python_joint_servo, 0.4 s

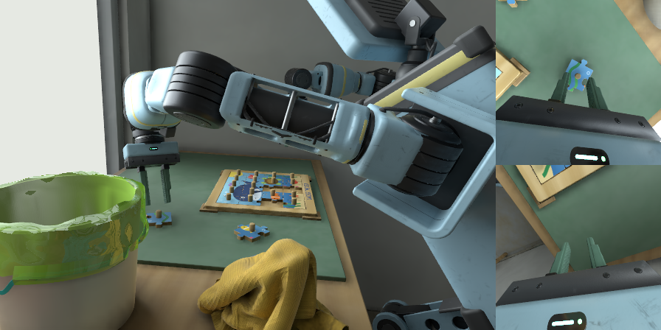R joints 144 43 -99 96 101 -91 123, 560 -237 100, 0 -1 -100, 94 33 0, 33. L joints 146 33 -121 69 113 -101 3, 581 329 57, -36 18 -92, 44 90 0, 33. Torso joints 231. Base. Camera -9 836 348, 55 -79 -26, -81 -58 4
right.servo_j([2.507, 0.759, -1.723, 1.684, 1.770, -1.595, 2.148])
right.gripper.move(0.033)
left.servo_j([2.546, 0.580, -2.111, 1.202, 1.973, -1.757, 0.047])
left.gripper.move(0.033)
torso.move(0.231)
base.move(0.000, 0.000, 0.000)

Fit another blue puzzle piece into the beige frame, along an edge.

left.servo_j([2.521, 0.610, -2.113, 1.252, 1.951, -1.720, 0.070])
left.gripper.move(0.000)
